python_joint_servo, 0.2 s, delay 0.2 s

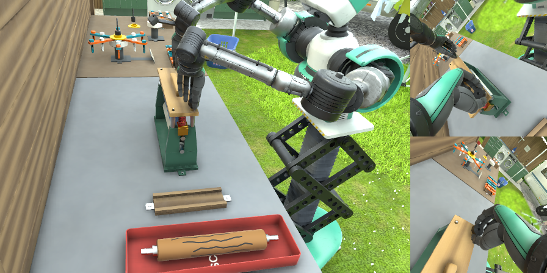R joints 129 13 -118 70 101 -112 137, 561 -144 238, 0 0 -100, -7 -100 0, 24, tips 14 29 124, 21 68 125, 3 67 125, -13 63 122, -27 65 109. L joints 108 37 -85 65 128 -92 -73, 555 156 239, 1 0 -100, 27 96 0, 22, tips 17 -29 124, 21 -66 125, 4 -67 126, -13 -60 122, -27 -62 110. Torso joints 223. Base. Camera 742 957 664, -23 -80 -55, -97 22 8
right.servo_j([2.248, 0.233, -2.058, 1.214, 1.755, -1.950, 2.396])
right.gripper.move(0.024)
right.move_thumb(0.014, 0.029, 0.124)
right.move_index(0.021, 0.068, 0.125)
right.move_middle(0.003, 0.067, 0.125)
right.move_ring(-0.013, 0.063, 0.122)
right.move_little(-0.027, 0.065, 0.109)
left.servo_j([1.886, 0.654, -1.491, 1.133, 2.236, -1.612, -1.273])
left.gripper.move(0.022)
left.move_thumb(0.017, -0.029, 0.124)
left.move_index(0.021, -0.066, 0.125)
left.move_middle(0.004, -0.067, 0.126)
left.move_ring(-0.013, -0.060, 0.122)
left.move_little(-0.027, -0.062, 0.110)
torso.move(0.223)
base.move(0.000, 0.000, 0.000)

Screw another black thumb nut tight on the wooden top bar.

right.servo_j([2.254, 0.215, -2.082, 1.184, 1.787, -1.955, 2.414])
right.gripper.move(0.009)
right.move_thumb(0.017, 0.041, 0.121)
right.move_index(0.020, 0.061, 0.123)
right.move_middle(0.004, 0.065, 0.124)
left.servo_j([1.883, 0.623, -1.488, 1.081, 2.241, -1.653, -1.317])
left.gripper.move(0.008)
left.move_thumb(0.013, -0.040, 0.121)
left.move_index(0.021, -0.060, 0.123)
left.move_middle(0.004, -0.061, 0.123)
